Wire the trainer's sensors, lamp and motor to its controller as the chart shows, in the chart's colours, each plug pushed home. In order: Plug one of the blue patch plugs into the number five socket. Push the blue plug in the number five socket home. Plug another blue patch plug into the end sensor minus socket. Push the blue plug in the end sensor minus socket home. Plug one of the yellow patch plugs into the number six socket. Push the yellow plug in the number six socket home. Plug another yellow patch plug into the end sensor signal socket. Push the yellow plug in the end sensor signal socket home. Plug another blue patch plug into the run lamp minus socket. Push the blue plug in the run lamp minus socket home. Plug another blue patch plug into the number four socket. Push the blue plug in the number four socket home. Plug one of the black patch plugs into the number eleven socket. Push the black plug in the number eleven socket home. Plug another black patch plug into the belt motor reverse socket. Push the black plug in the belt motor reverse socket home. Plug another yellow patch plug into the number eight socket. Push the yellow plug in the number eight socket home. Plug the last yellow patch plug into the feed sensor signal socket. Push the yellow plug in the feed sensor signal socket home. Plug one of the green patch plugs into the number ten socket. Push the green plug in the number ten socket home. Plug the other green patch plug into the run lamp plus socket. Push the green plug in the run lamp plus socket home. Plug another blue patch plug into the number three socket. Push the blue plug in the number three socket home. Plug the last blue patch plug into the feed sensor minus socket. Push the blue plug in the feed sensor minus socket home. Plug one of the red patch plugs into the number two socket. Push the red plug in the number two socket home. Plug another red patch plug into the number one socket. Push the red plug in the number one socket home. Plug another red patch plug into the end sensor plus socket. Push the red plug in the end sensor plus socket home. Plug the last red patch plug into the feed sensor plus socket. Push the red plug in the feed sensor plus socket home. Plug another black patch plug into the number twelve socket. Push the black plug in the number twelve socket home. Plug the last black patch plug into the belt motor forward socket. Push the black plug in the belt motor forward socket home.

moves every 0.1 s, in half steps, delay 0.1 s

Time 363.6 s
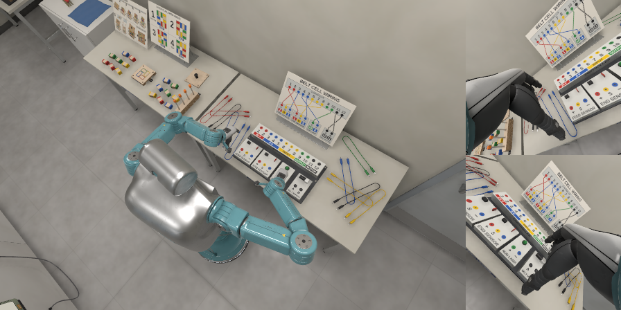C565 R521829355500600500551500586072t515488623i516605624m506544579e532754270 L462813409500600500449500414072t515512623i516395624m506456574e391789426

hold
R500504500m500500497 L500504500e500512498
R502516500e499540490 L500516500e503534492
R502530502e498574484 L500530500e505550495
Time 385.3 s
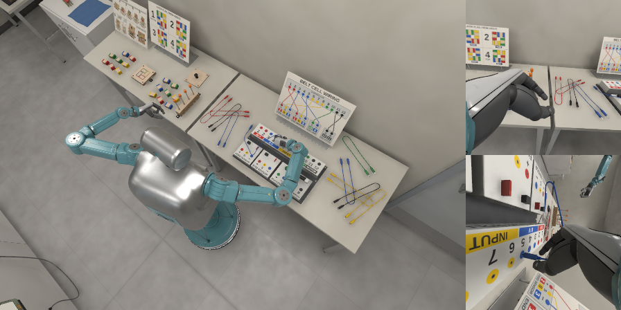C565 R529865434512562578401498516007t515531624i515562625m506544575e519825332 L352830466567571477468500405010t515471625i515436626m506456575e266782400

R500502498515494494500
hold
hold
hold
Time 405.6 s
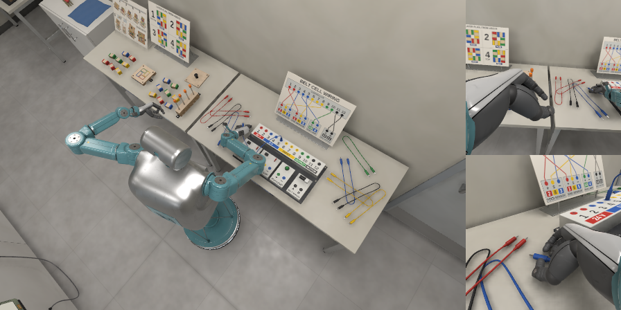C565 R470891473497567574600501504009t518529607i518564607m506543574e490841384 L352830466567571477468500405010t515471625i515436626m506456575e266781400

hold
hold
hold
Rt500504500i500497501
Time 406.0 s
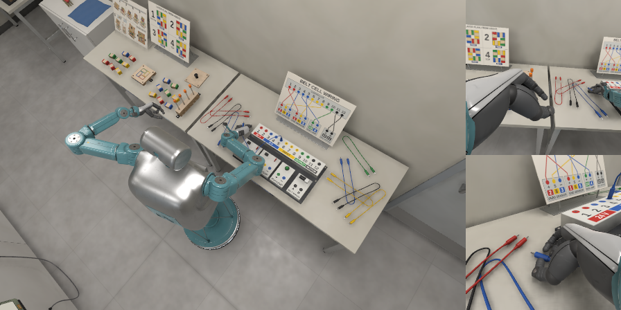C565 R470891474497567574600500504009t518529607i518564607m506543574e490842383 L352830466567571477468500405010t515471625i515436626m506456575e266781400

Rt500505500i500496501
Rt499501500i500495500
Rt499498500i500495500
Ri500495500
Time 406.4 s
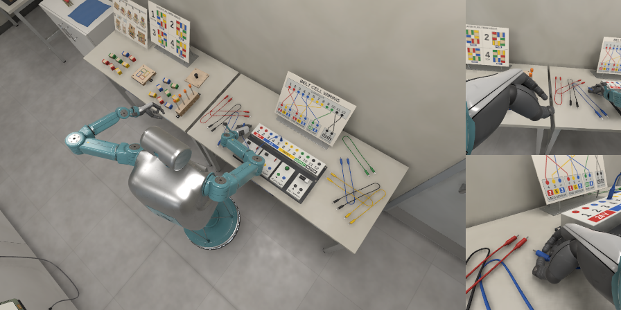C565 R470891474497567574600500504005t518532607i518560608m506543574e490842383 L352830466567571477468500405010t515471625i515436626m506456575e266781400

Ri501495500
Ri501495500
Rt500501499i500499499
R498506500t500504498i500499498m500500499
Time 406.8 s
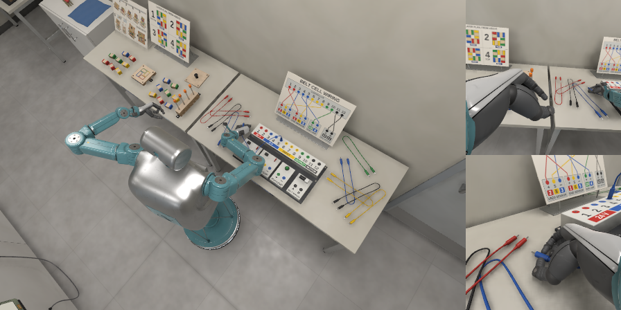C565 R471891474497567574600500504004t518530606i519556608m506543574e490842383 L352830466567571477468500405010t515471625i515436626m506456575e266782400

Rt500506498i500497497m500500497
hold
R498506500i501495498m500500497
Rm500500497
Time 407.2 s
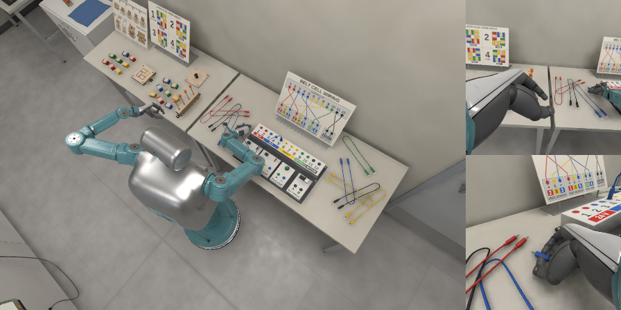C565 R470891474497567574600500504003t518533606i519557607m506544573e490842383 L352830466567571477468500405010t515471625i515436626m506456575e266781400

Rm500500497
Rm500500497
hold
R498492500500498500500t500506496i502492495m500500497
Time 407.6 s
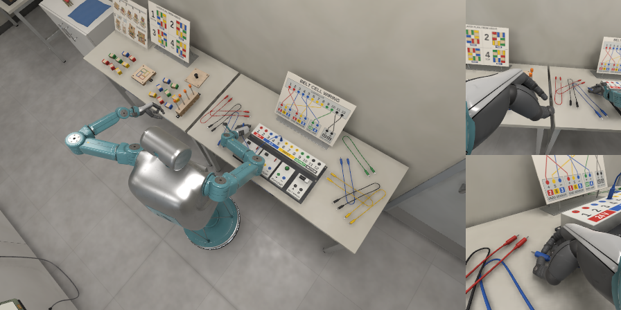C565 R470891474497567574600500504003t518533606i519557608m506545570e490842383 L352830466567571477468500405010t515471625i515436626m506456575e266781400

R498468500498496498500t500507496i502491495m500500497e507502491
R495440495495490489500t500508496i501491495m500500497e517492490
R488426486490478479500t500504499i500493497m500500497e529474497
R480422483485468470500t500503499i500494497m500500497e536460502
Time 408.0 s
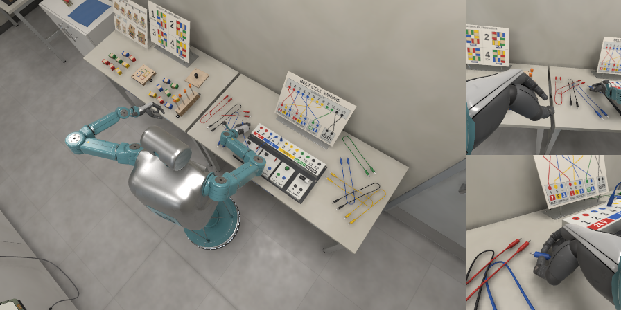C565 R470885473496568573600497508001t518534605i519556608m506545566e491841382 L352830466567571477468500405010t515471625i515436626m506456575e266782400

R478432481482464468500e534456506
R476440481480464465500t501505498i502493496m500500498e529454508
R476446481480462463500t501506497i502492495e525452507
R478450483480462463500t501505498i501493496e523452507
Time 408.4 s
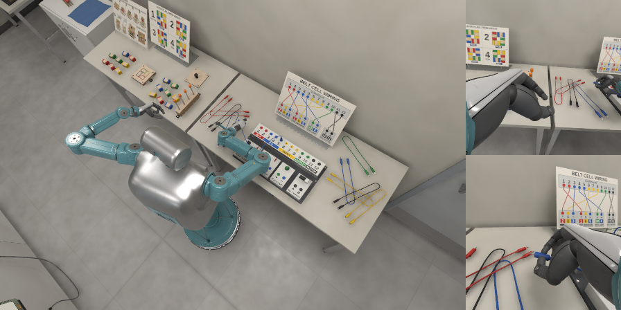C565 R465870469497577563591477533001t517534606i519556608m506545563e498833383 L352830466567571477468500405010t515471625i515436626m506456575e266782400

R480454483480462465500t501504498e521452509
R480454485478462465500t501503499i501495497e521448509
R480452485478462465500e517446510
R481452488479466469500e515446508
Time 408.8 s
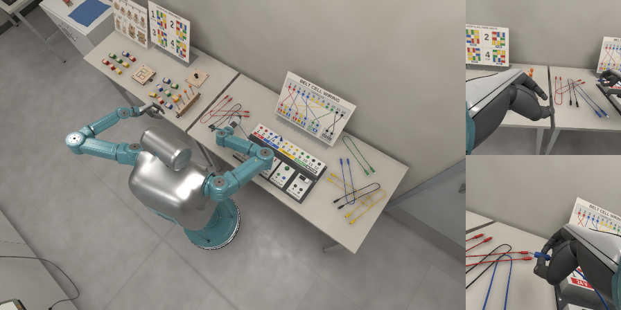C565 R460859464504587550566461564001t518534606i519556608m506545562e504819385 L352830466567571477468500405010t515471625i515436626m506456575e266782400

R483456488483468474500e509450507
R487460490486474478500
R489468493488480482500
R491478495491488489500
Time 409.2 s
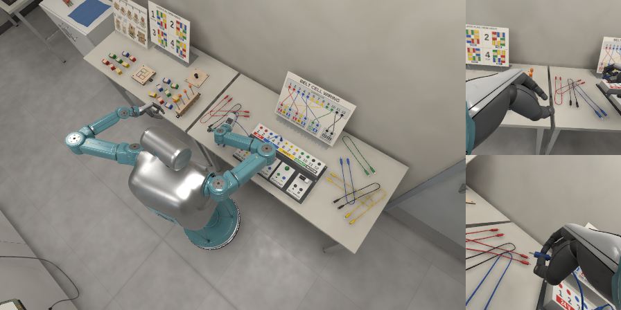C565 R457850461511591541543458580002t518534606i519556608m506545562e506810386 L352830466567571477468500405010t515471625i515436626m506456575e266781400

hold
hold
hold
hold
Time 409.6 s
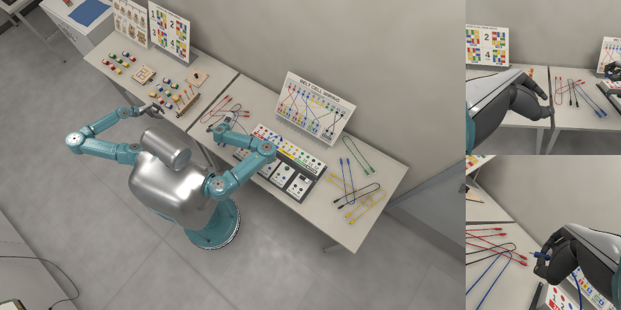C565 R457848461513591539539459583002t518534606i519556608m506545562e506809387 L352830466567571477468500405010t515471625i515436626m506456575e266781400

B499496500
B497487500
B494477500
B491467500
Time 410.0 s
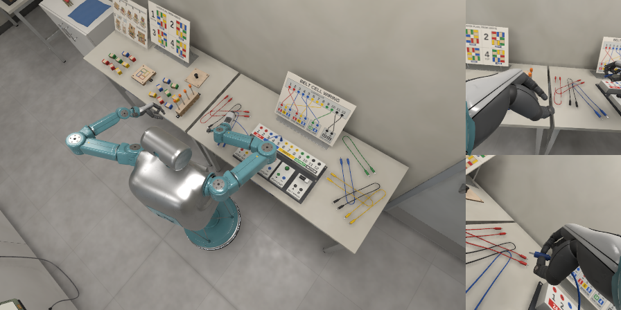C565 R459848459513591539539459583002t518534606i519556608m506545562e510809383 L354831464567570477468500405010t515471625i515436626m506456575e270782397

B489458500
B487451500
B486445500
B484440500
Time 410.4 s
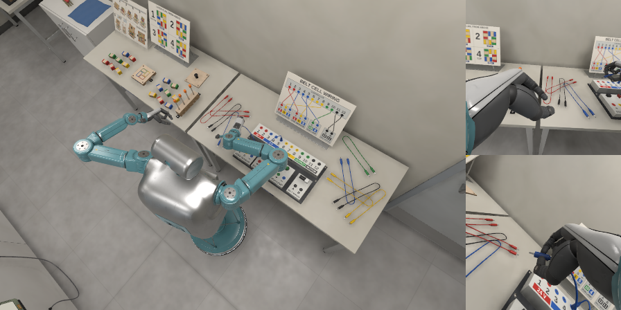C565 R472848448513591539539459583002t518534606i519556608m506545562e522809374 L367831454567571477468500405010t515471625i515436626m506456575e282782388

B484437500
B484437501
B484438501
B484440500
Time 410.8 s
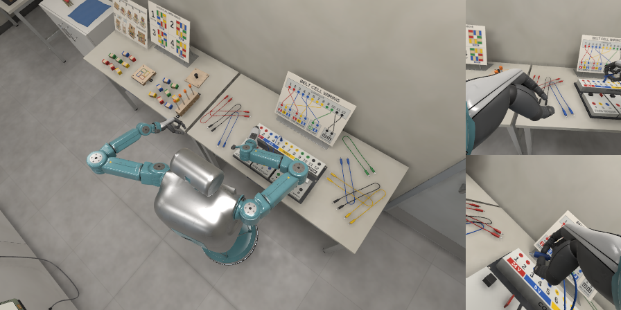C565 R498848428512591539539459583002t518534606i519556608m506545562e549809352 L393830433567571477468500405010t515471625i515436626m506456575e310782365

B485444500
B487450500
B489457500
B491465500
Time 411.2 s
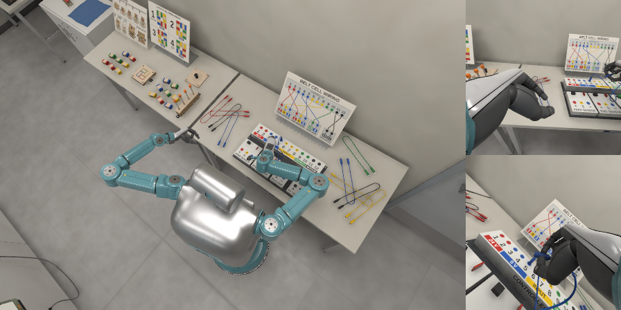C565 R517848413512591539539459583002t518534606i519556608m506545562e568809337 L412830418567571477468500405010t515471625i515436626m506456575e328781351

B493474500
B496485500
B498495500
hold
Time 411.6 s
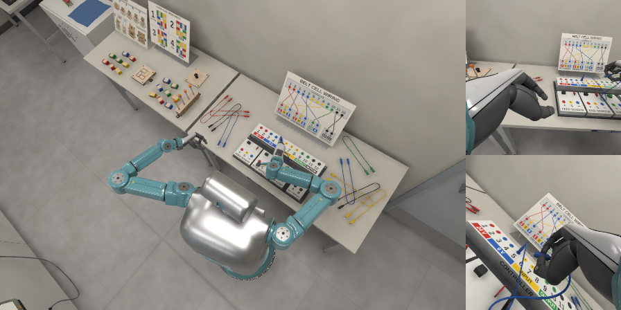C565 R525848406512591539539459583002t518534606i519556608m506545562e574809332 L420830411567571477468500405010t515471625i515436626m506456575e334781346

hold
hold
hold
hold
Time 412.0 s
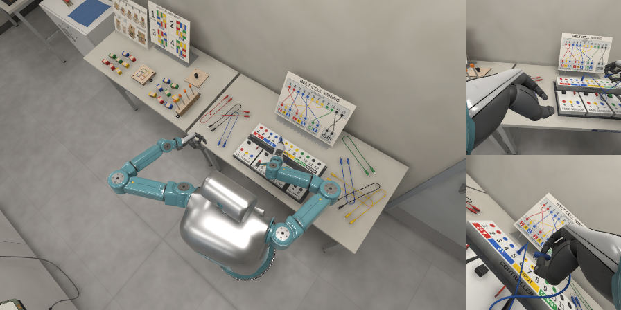C565 R524848407513591539539459583002t518534606i519556608m506545562e573809332 L419830412567571477468500405010t515471625i515436626m506456575e334781346

R498500500500498498500
R495502495497494492500
R489502491492486483500
R483506490487480472500
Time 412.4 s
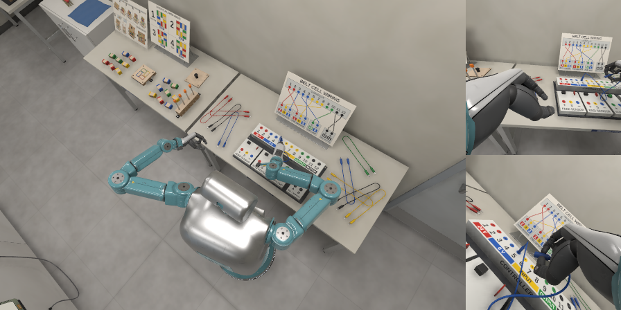C565 R524849406515591538535459584002t518534606i519556608m506545562e573808333 L419830412567571477468500405010t515471625i515436626m506456575e334781346

R481510492484474466500
R481514492482470462500e485472520
R481516492481468459500
R483520490481466457500
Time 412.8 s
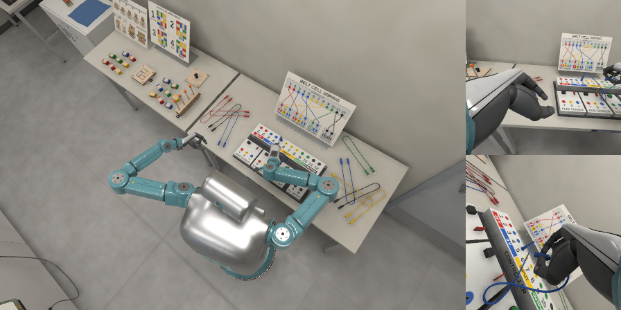C565 R521851404532589533507463593002t518534606i519556608m506545562e570803337 L419830412567571477468500405010t515471625i515436626m506456575e334781346

R481522488483466458500
R480528483483464460500
R478532481483462460500e482482518
R477538477485462460500e480486520
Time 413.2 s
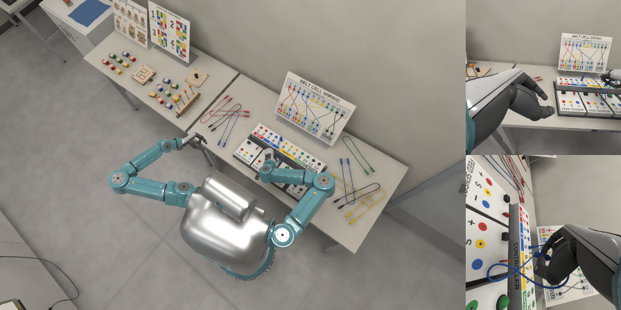C565 R517856401550580533473479594002t518534606i519556608m506545562e567800341 L419830412567571477468500405010t515471625i515436626m506456575e334781346

R475544473488462462500e475494521
R475550471490466467500
R479550475492470469500
R484546482493476475500
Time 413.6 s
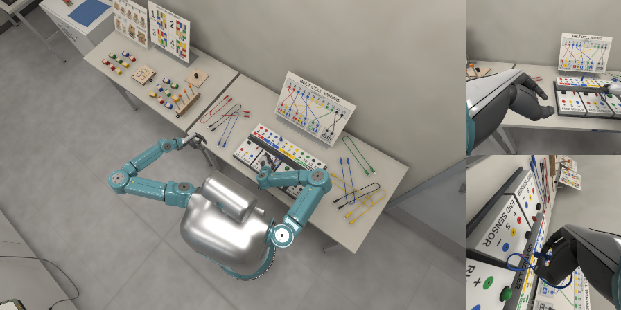C565 R513865395560568541446497584002t518534606i519556608m506545562e561800345 L419830412567571477468500405010t515471625i515436626m506456575e334782346

R489538489494484481500
R495522493495492491500
hold
hold
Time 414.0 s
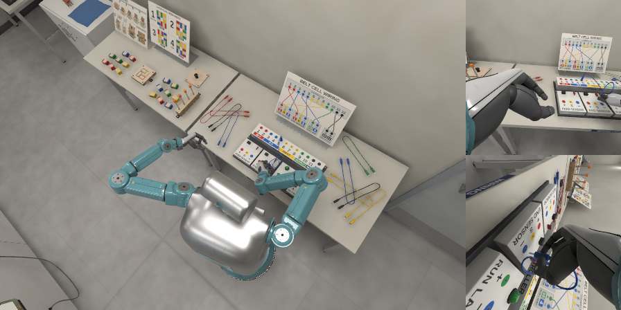C565 R511871393563562546438506578002t518534606i519556608m506545562e559802347 L419830412567571477468500405010t515471625i515436626m506456575e334782346

R500500500500500500500
hold
hold
R498500500507508511500
R496502500510514517500
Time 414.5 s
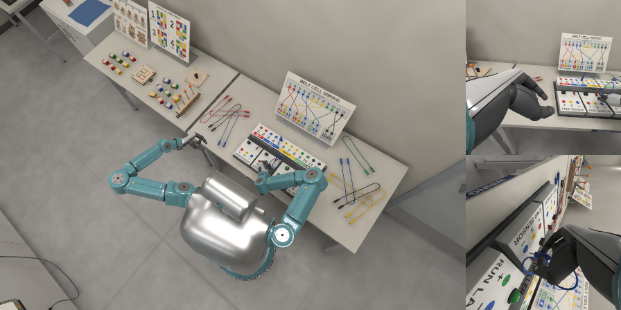C565 R511871393563563545439503579002t518534606i519556608m506545562e559803346 L419830412567571477468500405010t515471625i515436626m506456575e334782346

R498504500509510513500
R500506500503504504500e498504500
R502510500
R500510500
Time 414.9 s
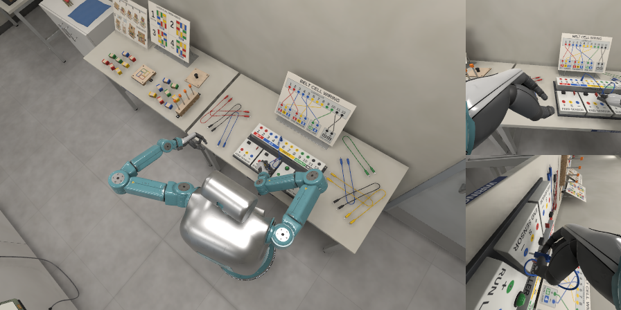C565 R511873393561565545443497582002t518534606i519556608m506545562e559806346 L419830412567571477468500405010t515471625i515436626m506456575e334781346

R500512498
R500510500
R500506500
hold
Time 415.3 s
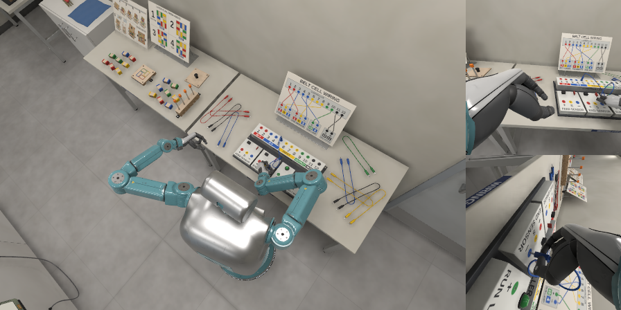C565 R511874393561565545443497582002t518534606i519556608m506545562e559807346 L419830412567571477468500405010t515471625i515436626m506456575e334781346

hold
hold
R500504500
R500506500
R502508500
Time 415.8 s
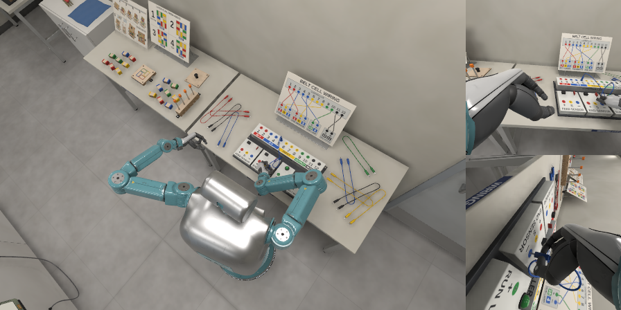C565 R511875393561565545443497582001t518534606i519556608m506545562e559807346 L419830412567571477468500405010t515471625i515436626m506456575e334781346

R502508500t502504498i500493496
R502510498t503505498i501492496
Rt502506497i501492495
R502508500t502507497i502491495
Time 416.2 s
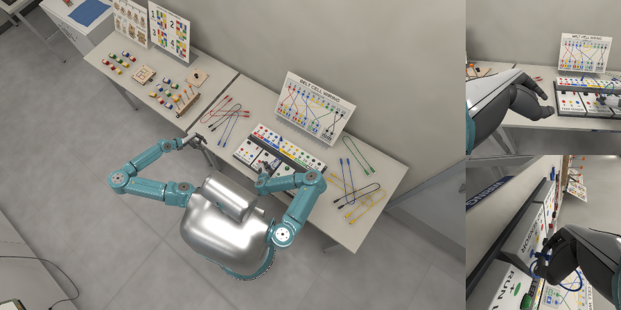C565 R511876393561566545443497582001t518534606i519556608m506545562e559808346 L419830412567571477468500405010t515471625i515436626m506456575e334781346

Rt502508496i502490494
hold
hold
hold
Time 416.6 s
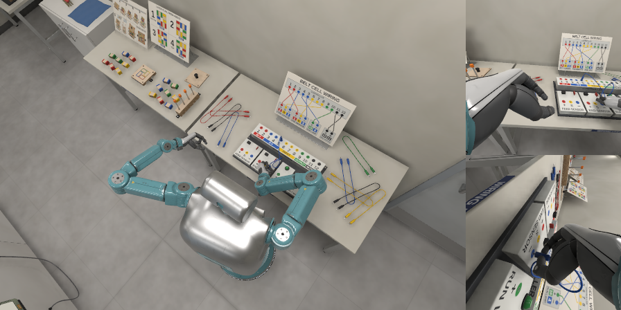C565 R511876393561566545443497582001t519534606i519556608m506545562e559808345 L419830412567571477468500405010t515471625i515436626m506456575e334781346

Rt501506498i501493496
Rt500502499i500498499
Rt500499500i500501500
Rt500498500
Rt501497501i500502500
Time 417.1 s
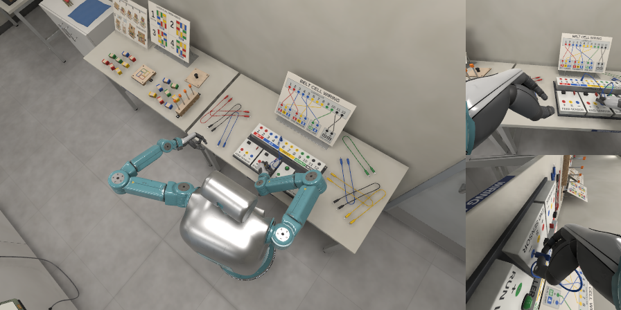C565 R511876393561566545443497582003t518533606i518557608m506545562e559808345 L419830412567571477468500405010t515471625i515436626m506456575e334781346

Rt501497500i500502500
Rt500497500i499504500
Rt500499500i500503500
R500496500t499501500i499503500m500499505
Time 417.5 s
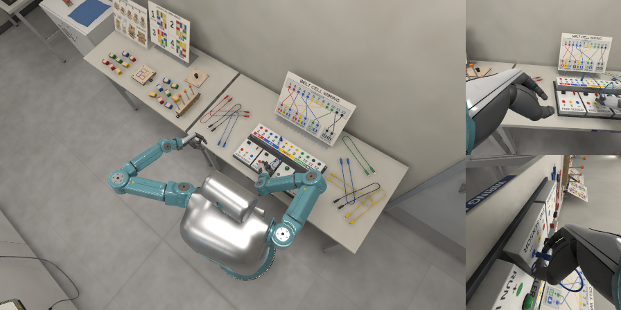C565 R511877393561566544443497582008t519530606i518560608m506545562e559808345 L419830412567571477468500405010t515471625i515436626m506456575e334781346

R500480500505498491500i500502500m500498507
R502468502508496483500m500499508
R500472502511496479500m500500506e487498510
R500482502508498481500m500500505e489514505
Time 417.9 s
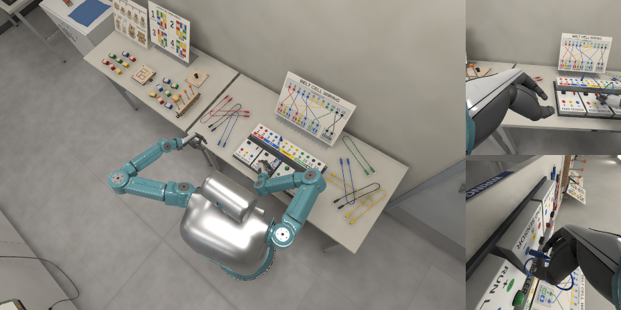C565 R511872394565559548441499581007t518531606i518563608m506543570e558807346 L419830412567571477468500405010t515471625i515436626m506456575e334781346

R500492500505500489500m500500502
Rm500500502
hold
hold
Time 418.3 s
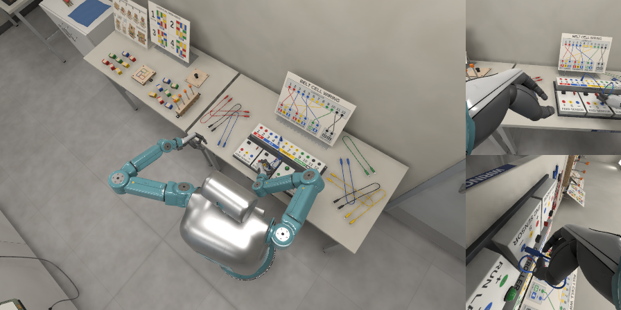C565 R511870394569552550441500581007t518531606i518563608m506543574e557809347 L419830412567571477468500405010t515471625i515436626m506456575e334781346

Rt500503500i500496499
R500500500500500502500t500505500i501495500
Ri501495500
Ri501495500
Ri500495500
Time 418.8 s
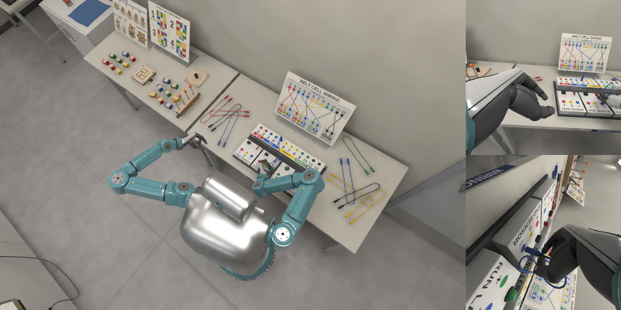C565 R511870394568553550441500581000t518535606i519558608m506543574e557809347 L419830412567571477468500405010t515471625i515436626m506456575e334782346

Rt500501500i500495500
Rt499500500i500499500
R500502500t500501498i500497497m500500499
R500504500t501506496i502493495m500500497
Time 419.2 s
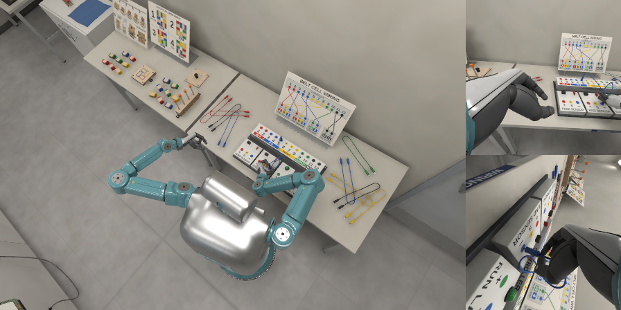C565 R511870394568553550441500581000t517536606i519554608m506543574e557809347 L419830412567571477468500405010t515471625i515436626m506456575e334782346

R500506498t501509495i502491494
R500508498t501510496i502490495m500500497
R500510496m500500497
R502510498m500500497
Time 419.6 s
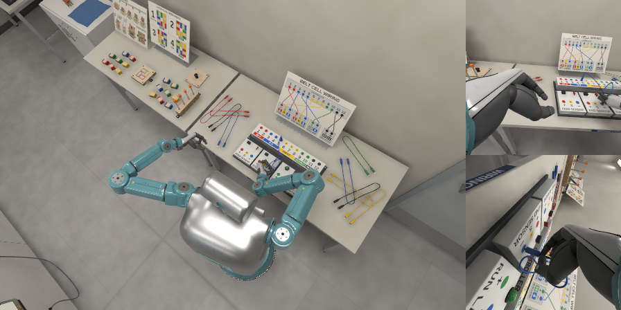C565 R511871394568553551441499581000t517537606i519554607m506543570e557809347 L419830412567571477468500405010t515471625i515436626m506456575e334781346

Rt502510495m500500497
Ri502489494m500500497
hold
Rm500500497
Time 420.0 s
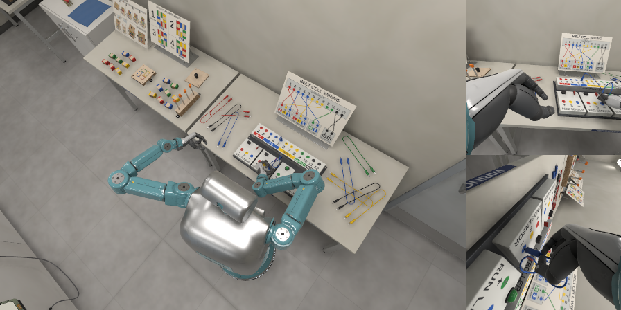C565 R511871394568553551441499581000t518537606i520554608m506544567e557809347 L419830412567571477468500405010t515471625i515436626m506456575e334782346

R502510496
R502514496
R502518496m500501498
R502520496
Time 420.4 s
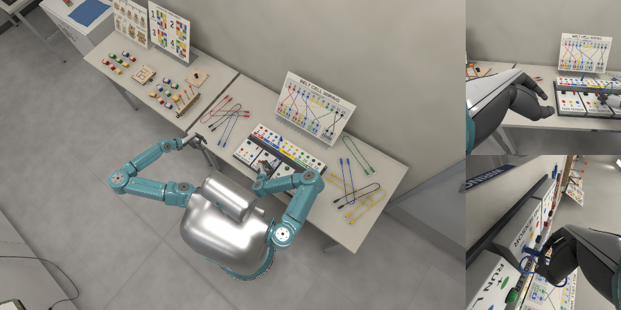C565 R511871394568553551441498581000t518537606i520554608m506544564e557810347 L419830412567571477468500405010t515471625i515436626m506456575e334782346

hold
R502512496
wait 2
R500506498t501509495i501491494m500500501
R500502500500500500500t501502498i500499497m500499505
R498496500t500495500i499508499m500501507
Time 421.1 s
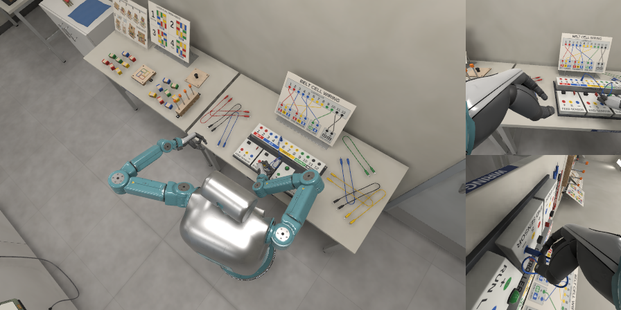C565 R511872394568553550441499581000t517537606i519553608m506544564e557810347 L419830412567571477468500405010t515471625i515436626m506456575e334782346

R498490498t500492502i498511500m500499510
R494480497t500491503i498511501m500500506
R491470493t500495501i499505501m500500502
R487460490t500499499m500500501
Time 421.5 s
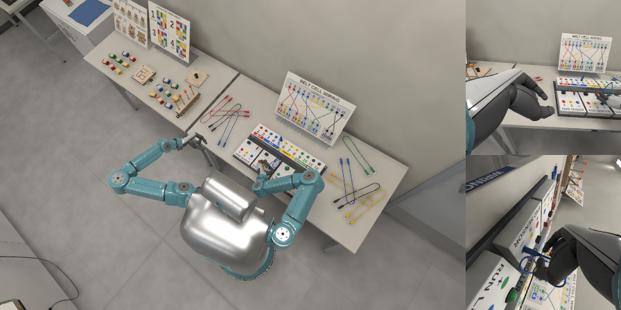C565 R510869393568553551441499581010t518529608i518565607m506544573e557809347 L419830412567571477468500405010t515471625i515436626m506456575e334782346

R487458490e495474507
R491472495
hold
hold
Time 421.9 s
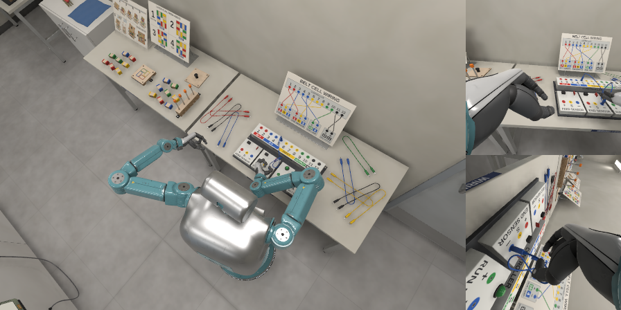C565 R508862392568553551441498581010t518529606i518565608m506543574e556805348 L419830412567571477468500405010t515471625i515436626m506456575e334781346

hold
R500500500
hold
Rt500497504i499504506
Rt500487514i497516515
Rt500473518i497531516
Rt499466512i499533508
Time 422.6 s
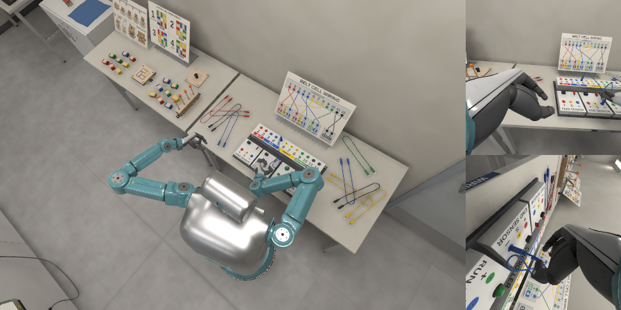C565 R508862392568553551441499581024t518521616i515577620m506543574e556805348 L419830412567571477468500405010t515471625i515436626m506456575e334781346

Rt499473503
Rt498486498i501509498
Rt498494498
hold
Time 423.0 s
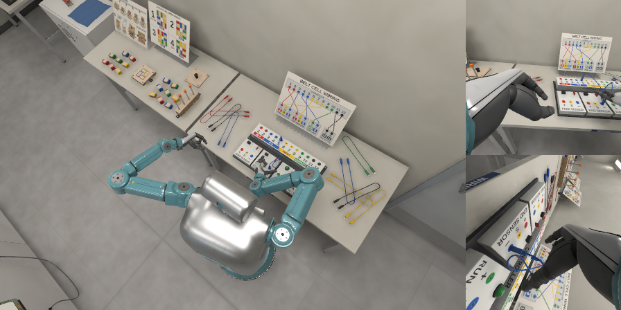C565 R508862392568553551441499581069t516490624i515605624m506543574e556805348 L419830412567571477468500405010t515471625i515436626m506456575e334781346

Rt499503501i500497501
R489488491t500512502i500487502e500512498
R476472481t500517502i500482502e496522500
R488452478499502512500t500513500e515502490
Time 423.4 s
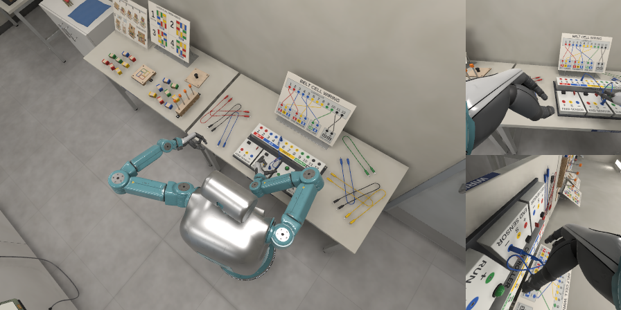C565 R507860390568553551441498581059t515496625i515596625m506543574e556808348 L419830412567571477468500405010t515471625i515436626m506456575e334781346

R518434482499506526500t500509499i500489500e552476468
R559434491501510540500t500509500i500489500e593466431
R591448495502514551500t500512500i500489500e618472389
R607466499504516555500t500512500i500489500e618484359
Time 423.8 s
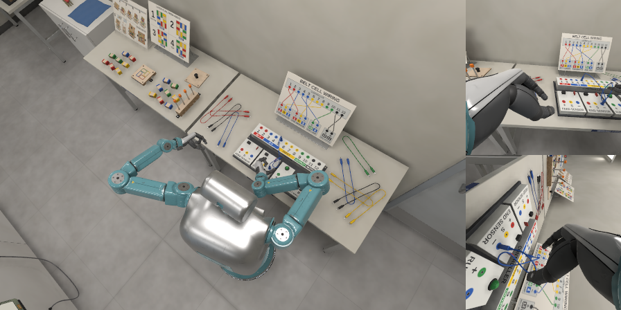C565 R513849387557567547447487584037t515510625i515580626m506543574e573802334 L419830412567571477468500405010t515471625i515436626m506456575e334782346

R608482503504516555500t500510500i500488500e599494347
R606496505506516555500t500509500i500488500e573502348
R604506506506518555500t500509500i500494500e549506359
R600512508508518553500t500501499i500496499e531508375
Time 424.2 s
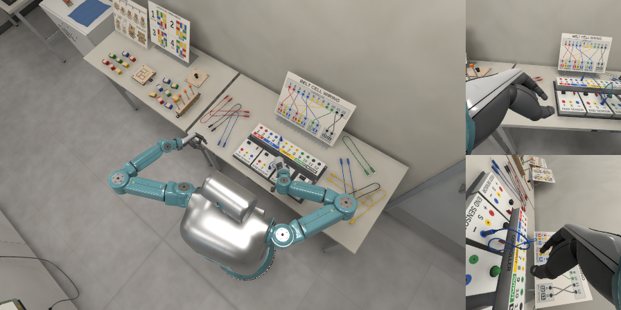C565 R532846388535583544464469588019t515521625i515568626m506543574e588801311 L419830412567571477468500405010t515471625i515436626m506456575e334782346

R596518507508516553500t500508498i501489497m500500499
R592522505508516555500t500503500i500499500m500500501
R590524505506516555500m500500501
R589526500506516553500t500499500i500502500
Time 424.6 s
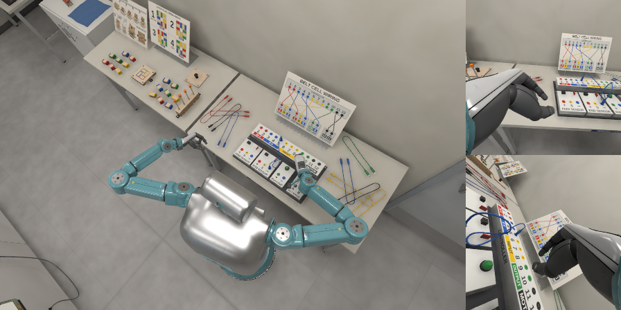C565 R551849390506589545491456589008t515529624i516559624m506543574e592803288 L419830412567571477468500405010t515471625i515436626m506456575e334782346

R589526497508518553500t500501500i500502500
R592530491508518555500
R592532487506518555500
R593534479506518553500
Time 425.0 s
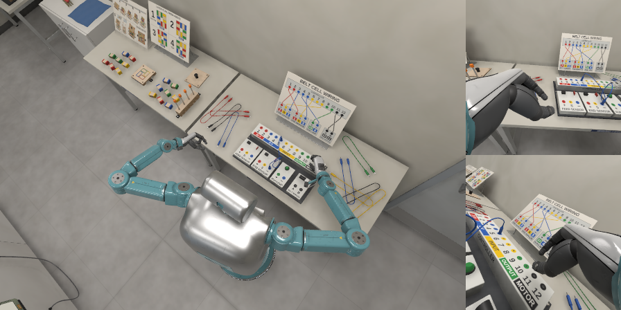C565 R571856389474583550524455586009t515529624i516563625m506544575e592806276 L419830412567571477468500405010t515471625i515436626m506456575e334782346

R594536471506518553500
R597542461504518553500
R598542455504518555500
R593550447502516555500e496524502
